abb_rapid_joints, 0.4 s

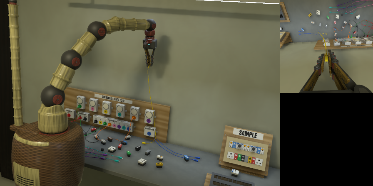R joints 28 29 5 55 7 79 -28, 701 -326 664, 24 0 -97, 1 100 0, 11. Torso joints 433. Base. Camera -1093 -902 968, 91 32 -27, 35 -93 8
MoveAbsJ [28.5,28.6,4.7,55.1,6.6,79.0,-28.2], vmax, fine, tool0;
g_MoveTo 10.6;
Set_torso [432.7];
Set_base [0.0,0.0,0.0];

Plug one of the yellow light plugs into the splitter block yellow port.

MoveAbsJ [30.4,22.2,1.6,55.7,7.0,88.5,-29.3], vmax, fine, tool0;
g_MoveTo 0.0;
Set_base [-0.2,0.0,0.0];
